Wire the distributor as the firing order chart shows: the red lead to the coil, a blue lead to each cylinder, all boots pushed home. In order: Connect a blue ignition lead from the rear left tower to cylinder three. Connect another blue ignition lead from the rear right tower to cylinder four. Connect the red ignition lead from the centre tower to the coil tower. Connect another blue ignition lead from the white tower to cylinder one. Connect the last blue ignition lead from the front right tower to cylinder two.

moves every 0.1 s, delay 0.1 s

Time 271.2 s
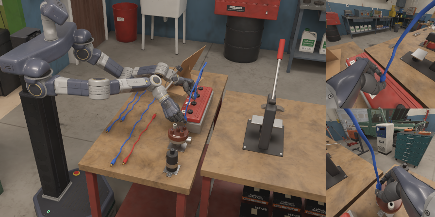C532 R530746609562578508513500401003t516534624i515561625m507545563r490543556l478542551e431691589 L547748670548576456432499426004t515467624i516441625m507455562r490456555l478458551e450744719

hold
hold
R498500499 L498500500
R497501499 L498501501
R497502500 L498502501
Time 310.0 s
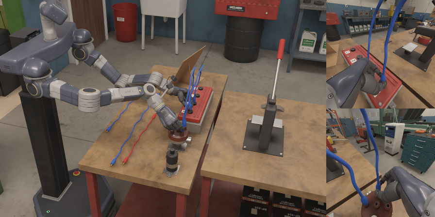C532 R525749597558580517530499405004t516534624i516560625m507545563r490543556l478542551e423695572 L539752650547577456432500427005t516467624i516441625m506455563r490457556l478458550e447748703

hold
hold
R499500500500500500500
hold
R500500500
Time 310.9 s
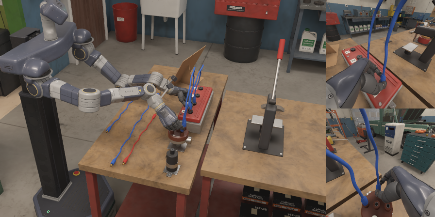C532 R525748597558580517530499405004t516534624i516560625m507545563r490543556l478542551e423695571 L539752650547577456432500427004t516467624i516441625m507455563r490457556l478458550e447748703

R499505500t502529487i505473487 L499504500t503472488i504528487
R499508501t502530487i505472487 L499507500t503471487i505528486
R499510500 L499510499i505529486
R499512500 L500513499t502472488m500499499l501500500
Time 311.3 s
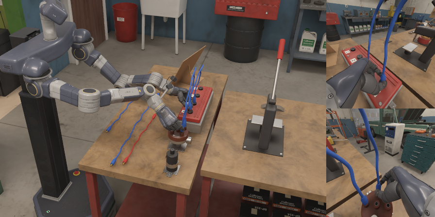C532 R525749597559579517530498405003t516535624i517560625m507545563r490543556l478542551e423696572 L539753650548576456432500427003t517466623i517441625m507455563r490457556l478458551e446748703

R500514500 L501514499
R500516500 L500516499
R500518499 L500518499
R501518499t502530487 L500519499
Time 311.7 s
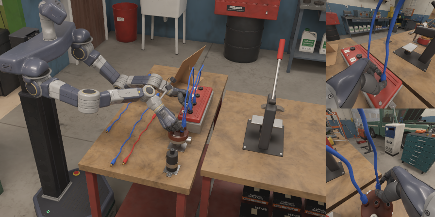C532 R525751597559579517530498405003t517534624i518560625m507545563r490543556l478542551e424698572 L539754650549575456432501427003t519466624i517441625m507455562r490457556l478458551e445749703

hold
hold
R501515499
hold
R500513499t501526489i502476490 L501512499t499476490i503526488
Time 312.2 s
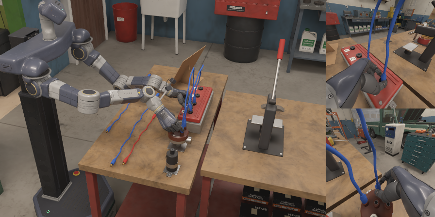C532 R525751597559579517530498405003t518534624i518559625m507545563r490543556l478542551e424698572 L539755650549575456432501427003t519466624i517441625m507455562r490457556l478458551e445749703

R500508499t500524490i501479491 L501507499t499478492i503523490
R501503499t500522492i501481492 L500501499t498480493i502521491
R501498499t500520492i504483493e501495502 L500497499t499481493i502520492
R500496499t501519493i503484494e500493501 L499495499t500482494i503518493
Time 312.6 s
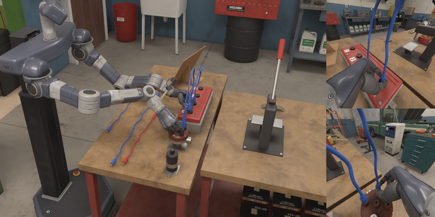C532 R525751597558580517530499405004t516534624i516559624m507545563r490543556l478542551e423697572 L539754650547577456432500427004t517467624i516441625m507455562r490457556l478458551e446749703

R499496500
Rt501519494i501485495 Lt501483494i502517493
Li502517494
Rt502518494i502486495 L498496500
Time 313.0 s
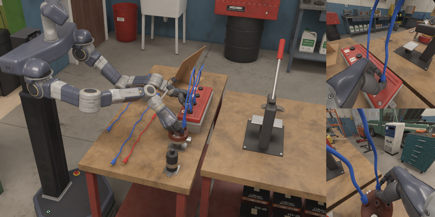C532 R525750597557580517530499405004t515534624i516560625m507545563r490543556l478542551e423696572 L539754650547577457432500427004t516467624i516441625m507455562r490457556l478458551e446749703

R499498499t501510497i501492497 L498497500t501491497i502509497
R499500499t500501500i500499500 L499498500t500499500i500501500
Rt500499500i500501500 L499499500t500501500i500499500
R498501499t501498500i500502500 L498500500t500502500i499498500
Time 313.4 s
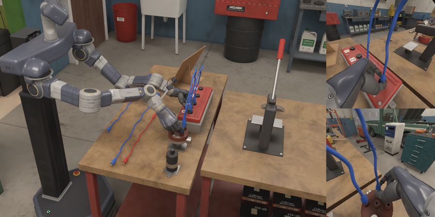C532 R525750597558580517530499405007t515531625i516561625m507545563r490543556l478542551e423696572 L539754650547577456432500427007t516469624i515439626m507455562r490457556l478458551e446749703

Rt501497499i500504499 Lt501503500i500497499
R499502500t500495499i500505500m500500502r500499502l500499501 Lt500507500i500493499m500500502r500501502l500501501
R498499500m500498504r500498504l501498503 L498500501t500508500i500491500m500500504r500502504l500502503
R495495500t499498500m500497505r501497505l501498506 L497497503t499506500m500503505r500503505l501502506
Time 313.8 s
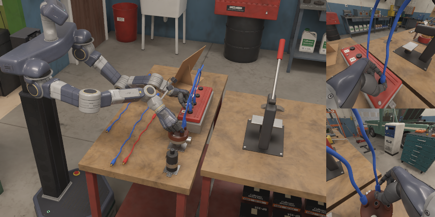C532 R525751596558580517530499404013t516527624i516566625m507544565r490542558l478541552e423696571 L539754649547577456432500427017t516475624i515432625m507455564r490458558l478459552e446749703

R492490499m500499506r500499506l500500504 L494492506m500500506r500501506l500501504
R488486498l500500502 L490487508m500500506
R482482497i499500500r500501503l500500502 L485483511m500500506r500500504l500500502
R473478498m500500502r500500502e488484485 L478480514r500500502
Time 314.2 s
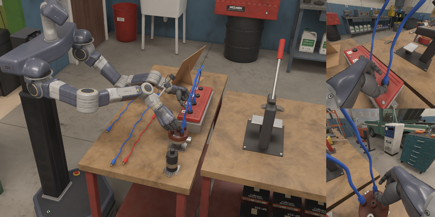C532 R520745596558580517530499404013t515526624i515566625m507543571r490541564l478540557e420693567 L535749653547577456432500427021t515478624i515429625m507456572r490459564l478460557e445750704

R467479498498499502500m499500502r500500502e485480484 L473481515502501500500r500500502
R465484496495497505500m499500502l501500501 L472485514505503501500l501500501
R467490492493494509500m500500502r500499501 L475491511509505503500e500500508
R471495489491493512500m500501502l500500501 L480496506513507504500e504496506
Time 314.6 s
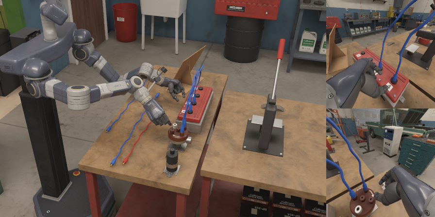C532 R504738593549586513536494407013t515526624i515567625m506543573r490540566l479540559e413684560 L523742659543582461428505431021t515478624i515428625m507456574r490459566l479460559e443752708

R474499487489492513500 L484500503515508504500l500501501e505495504
R474500487488491513500 L486501502516508504500
R474499487488491513500 L485501502516508504500
R474499487488492513500 L484501503516509504500
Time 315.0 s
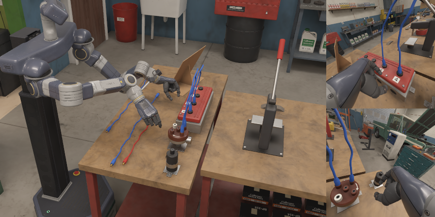C532 R492738587530595502549486414014t515526624i515567625m506544574r490540566l478540559e407678557 L516743661534591478419516443021t515478624i515428625m507456574r490459566l479461560e445750710

R474500488488492513500 L485501503516509504500
R474500488488492513500e491498493 L485502502516508505500
R475500488488492513500e493506492 L485502502516508505500
R475501487489492513500e493507492 L485502502516509504500
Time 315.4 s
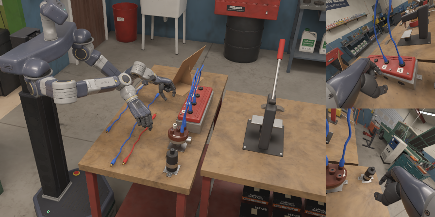C532 R482738581514598489561483422014t515526624i515567625m506544574r490540566l478540559e403676554 L510744662527596495413522457021t515478624i515428625m507456574r490459566l479461560e447748711

R476503487489492513500e493502494 L485502502515508504500
R479505487488492513500e495504495 L484502502515508504500
R481507486488492513500e497509495 L485503502516509504500
R481509486488492513500 L488505502516509504500
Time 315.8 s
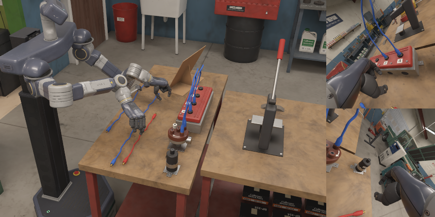C532 R472740575497596473573484434014t515526624i515567625m506544574r490540566l478540559e400679551 L504746664522596515407525475021t515478624i515428625m507456574r490459566l479461560e448747711

R481509485488492513500 L489507501516508504500
R481509486489492513500e497504497 L490509501516508504500
R482509486489492513500e497507496 L490510500515508505500
R481509486488492513500e497503497 L490510500515508505500
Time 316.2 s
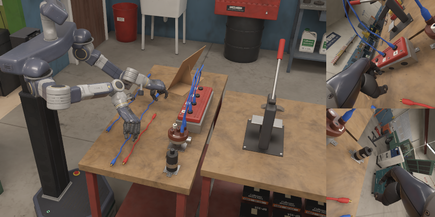C532 R462745566481586453585490448014t515526624i515567625m506544574r490540566l478540559e398679549 L499750665519591537403523495021t515478624i515428625m507456574r490459566l479461560e449746712

R481509485488492513500e498497500 L490509500516509504500
R481509486488492512500 L491509501516509504500
R483508488490493511500 L491510502515508504500
R487506491493495508500e499503498 L490510501515508504500e495505497
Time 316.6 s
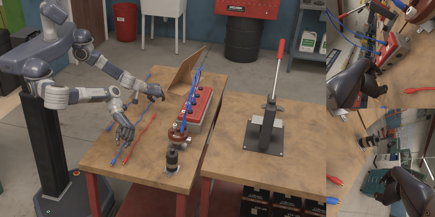C532 R455748560474575439591497458014t515526624i515567625m506544574r490540566l478540559e397678549 L496753666520582554402517510021t515478624i515428625m507456574r490459566l479461560e449745712

R492503495495497505500e499506497 L490510501515508504500e491510494
L490511500516508504500e491511494
L490512501516508504500e493509497
R500499501 L491513502514508504500
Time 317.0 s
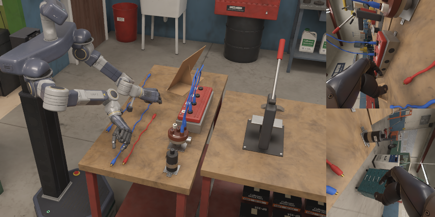C532 R453749558472571435592500460014t515526624i515567625m506544574r490540566l478540559e396679548 L492758666523568569404507526021t515478624i515428625m507456574r490459566l479461560e446750710

L493518504511507503500
L497526507507504502500
L499530508503501501500
L500525506
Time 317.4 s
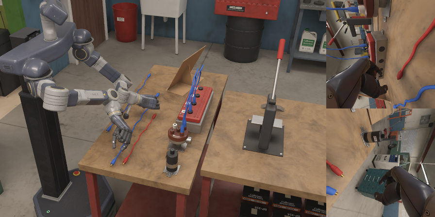C532 R453749559472571435592500460014t515526624i515567625m506544574r490540566l478540559e396679548 L490768669526560576405500532021t515478624i515428625m507456574r490459566l479461560e442754713

L500515504
L500506502
L500501501
hold
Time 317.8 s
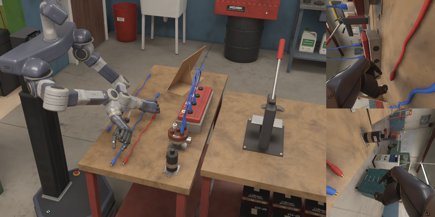C532 R453749559472571435592500460014t515526624i515567625m506544574r490540566l478540559e396679548 L491772670526560575405500532021t515478624i515428625m507456574r490459566l479461560e440755715

hold
hold
hold
L499500502
L500500502
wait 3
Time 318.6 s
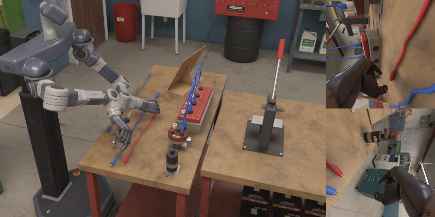C532 R453749559472571435592500460014t515526624i515567625m506544574r490540566l478540559e396679548 L491773670526560575405500532021t515478624i515428625m507456574r490459566l479461560e440755715

Rt500495500i500505500 L499506501t500495500i500505500
L499513501
L499516501t500495500i500505500
L499515500t500496500i500505500
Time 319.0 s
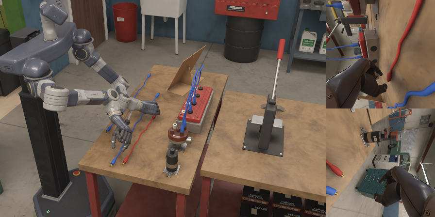C532 R453749559472571435592500460021t515522624i515571625m506544575r490540566l478540559e396679548 L491778670526560576405500532013t516473624i515434626m507456574r490459566l479461560e438757715

L499512501t500496500i500505500
L499508501t499496500i500506500
L499504501t499496500i500506500
Lt500496500i501506500
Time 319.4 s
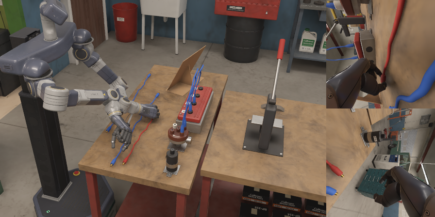C532 R453749559472571435592500460021t515522624i515571625m506544575r490540566l478540559e396679548 L491781670526560575405500532006t515468624i515439626m507456574r490459566l479461560e436758716

Lt501500500i500503499
Lt501494498i501508497m500500499r500500499l500500499
Lt501488496i502514495m500500497r500500497l501500497
Lt501484495i503516494
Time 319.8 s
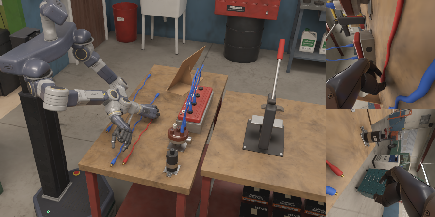C532 R453749559472571435592500460021t515522624i515571625m506544575r490540566l478540559e396679548 L491781670526560575405500532004t515468624i516440626m507456573r490459565l479461558e436758716

Li503516494m500500497r500500497l501499497
L499499500m500500497r500500497
L499495500t502485495m500500497r500500497l500500498
L499491501m500500497r500500497l500500498e506495500
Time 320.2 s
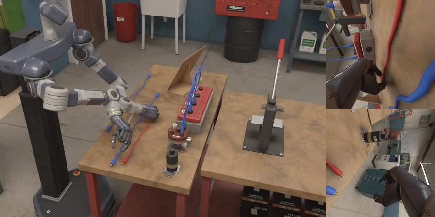C532 R453749559472571435592500460021t515522624i515571625m506544575r490540566l478540559e396680548 L491780670526561575405500532004t515467624i516441625m507456568r490460561l479461555e437758715

L500486501500502500500
L501484500500504500500i502516494m500500497r500499497l500499498
L502487498500509500500
R499499502 L504490497500514500500m500500497l500499498
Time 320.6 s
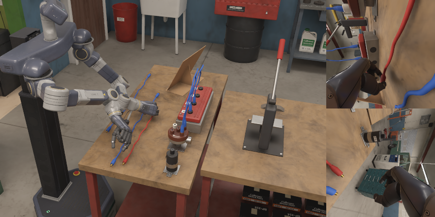C532 R453749558472571435592500460021t515522624i515571625m506544575r490540566l478540559e396679548 L492774669533560572409500542004t515467624i516441625m507456565r490459558l479460552e438756718

R502500509498499501500 L505493497500516500500r499499498
R505503519496499502500 L506495496500518500500
R509509529494500502500 L506495496500518500500m500499499r500499499l500499499
R511515536493500503500e542517531 L506495497500517500500e497496521
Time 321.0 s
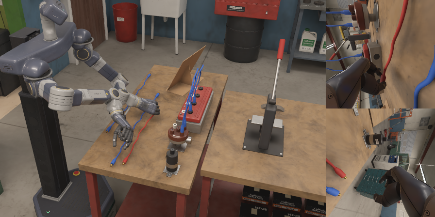C532 R457752568471566431592500461021t515522624i515571625m506544575r490540566l478540559e405683553 L495772666551560561423500564004t515467624i516441625m507455563r490458556l478458551e437756726

R510522535494500503500e540520533 L504496498500514499500e498496518
R507528528495500502500e530525527 L502497499500509499500
R502533514e518526517 L500498499500504500500
R498533502499500500500e508522507
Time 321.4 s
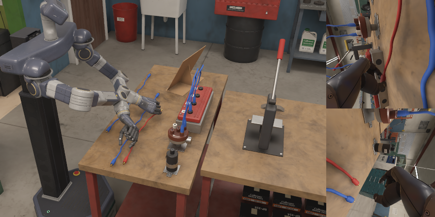C532 R459763577468560427592500461021t515522624i515571625m506544575r490540566l478540559e418693565 L497771666558560555431500572004t515467624i516441625m507455563r490458556l478458551e436755731

R497527496e503515502
R497518496 L499499500499500500500
R498509498
hold
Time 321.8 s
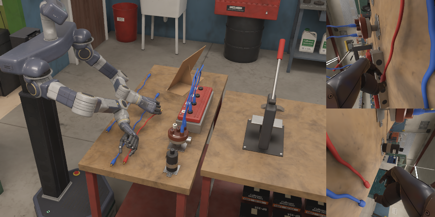C532 R459771575468560426592500461021t515522624i515571625m506544575r490540566l478540559e419698565 L497771665558560555431500573004t515467624i516441625m507455563r490458556l478458551e436755731

hold
hold
R499502500500497500500t500501500
R498505501500494500500t501506499i501495499m500500499r500500499l501500500
R496508501500491500500t500503500i500498500m500499500r500501500
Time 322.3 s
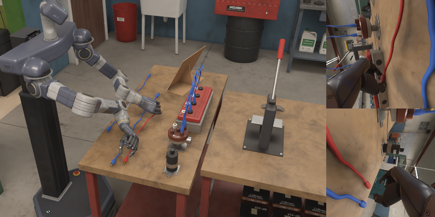C532 R459773576472560425594500465019t515523624i515570625m506544574r490540566l478540559e419698565 L497771665558560555431500572004t515467624i516441625m507455563r490458556l478458551e436755731

R496512500500489500500t500503500i500498500
R497514500500492500500t500507499i500493499m500500498r500500498l500500498
R499515500500495500500t500500501i499500500m500501500r500499500l500499500
R500512500t500505499i500495499m500500499r500500499
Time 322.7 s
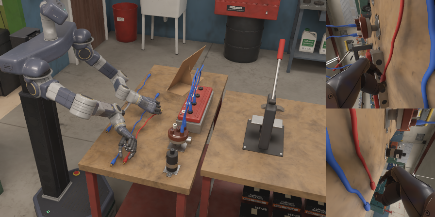C532 R458779575481560422597500477011t515529624i515566624m506543573r490540565l479539558e418700564 L497771665558560555431500572004t515467624i516441625m507455563r490458556l478458551e436755731

R499508500t500497501i500502501m500500501r500500501
R499504501m500500501l500500501
hold
hold
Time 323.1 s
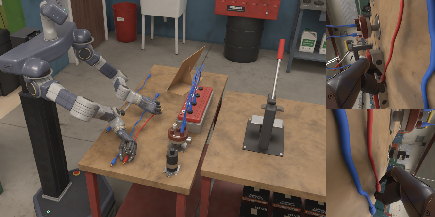C532 R458781576481560422597500477014t515526625i515568625m506543574r490540566l479539560e418702564 L497771666558560555431500572004t515467624i516441625m507455563r490458556l478458551e436755731

R499499500
Rt500506500i500496500
Ri500495500
R499500500t500506500i500495500
Rt500505500i500495500
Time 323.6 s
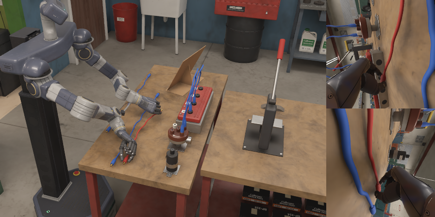C532 R458781575481560422597500477007t515532625i516563626m506543574r490540566l479539560e418702564 L497771665558560555431500572004t515467624i516441625m507455563r490458556l478458551e436755731

Rt500505500i500495500
Rt500502499i500498499
Rt500507497i501493497m500500499r500500499l500500499
Rt501513495i502487495m500500497r500500497l501500497
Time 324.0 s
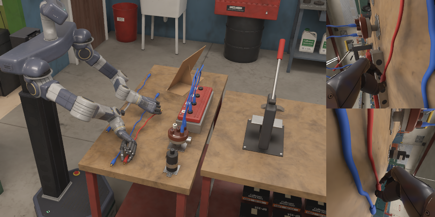C532 R458781575481560422597500477004t515533625i515561625m506544574r490540566l478539559e418702564 L497771666558560555431500572004t515467624i516441625m507455563r490458556l478458551e436755731

Rt502517495i503485495
R499496501m500500497r500500497l501501497e502495502
R499491502t501515495m500500497r500500497
R500484503m500500497r500500497l500500498
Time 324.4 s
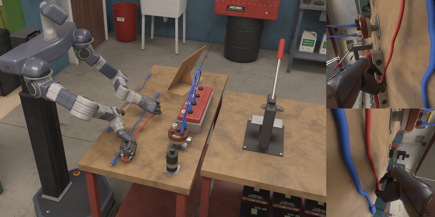C532 R458779576481560422597500477003t515535624i517561625m506544570r490540561l479540555e418700564 L497771666558560555431500572004t515467624i516441625m507455563r490458556l478458551e436755731

R500479503m500500497r500500497l500500498
R499480503
R499485502t502514495m500500497r500501497l500501498
R500492501
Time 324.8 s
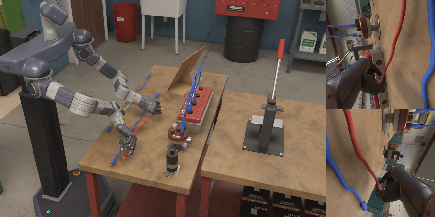C532 R458772577481560422597500477003t515535624i517561625m507544567r490540559l479540553e417696563 L497771666558560555431500573004t515467624i516441625m507455563r490458556l478458551e436755731

Rm500500497l500501498
Rr499501499
hold
Rm500501498r500501499l500501499
hold
R499496500501500499500 L499497500498500500500
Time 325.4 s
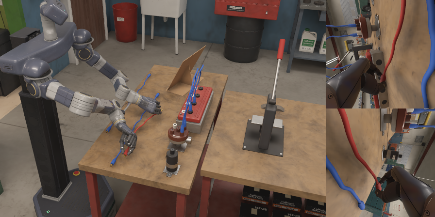C532 R459771577481560422597500477003t515535624i517561625m507545563r490542556l478542551e417695563 L497771666558560555431500572004t515467624i516441625m507455563r490458556l478458551e436755731

R500490499503500497500t503514495r499502500 L500491499495500499500
R502481498506501494500e490486490 L500483498491499499500
R503473498509501492500e484480485 L500474497486498499500
R503468498511501491500e480479484 L501469496483498499500
